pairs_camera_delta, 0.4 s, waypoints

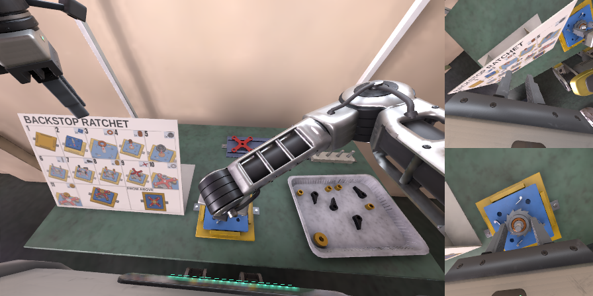R 12 163 436, 7 43 90, 97 18 -17, 50. L -282 -81 289, 0 64 77, 63 60 -50, 30. Base. Head 4 50. Camera 501, 0 -64 -77

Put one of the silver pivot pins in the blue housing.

R: position x=+30 y=-40 z=-24 rotation rx=-1.2 ry=-0.1 rz=+0.4 grip=-4 | L: position x=+0 y=+0 z=+0 | base forward=+0 left=+0 turn_left=+0.0 | head pan=-0.2 tilt=+0.0
